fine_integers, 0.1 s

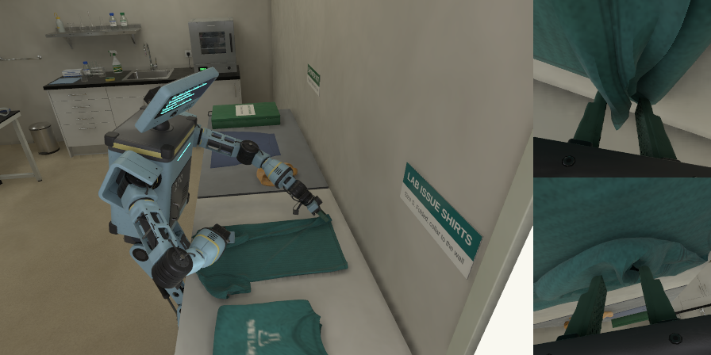R 260 -58 48, -13 70 -70, -99 -13 5, 35. L 723 150 34, 67 -2 -74, -14 98 -16, 30. Base. Camera 601 -1210 1042, -10 86 -50, 99 10 -3
26004,-5836,4751,-18809,16852,8454,3515,72350,15036,3426,-2417,24008,-1236,2980,0,0,0

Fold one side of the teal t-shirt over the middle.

25996,-5850,4753,-18823,16843,8475,3515,72350,15058,3428,-2420,24010,-1231,2980,3,16,-4
